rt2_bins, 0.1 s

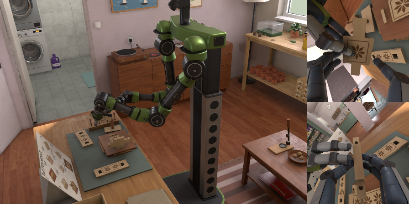R 579 -130 1051, 91 23 -34, -3 -79 -61, 12, tips 0 -14 144, 12 15 146, -12 15 146. L 606 -104 1055, -5 -81 -59, 44 51 -74, 78, tips 0 46 145, 12 -49 147, -12 -49 147. Base. Camera 746 1570 1996, -26 -84 -47, -94 32 -5

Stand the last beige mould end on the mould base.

0 127 128 126 124 129 129 255 128 128 128 128 128 128 128 128 128 129 136 134 132 124 121 79 128 128 128 128 129 128 128 129 128 128 128 128
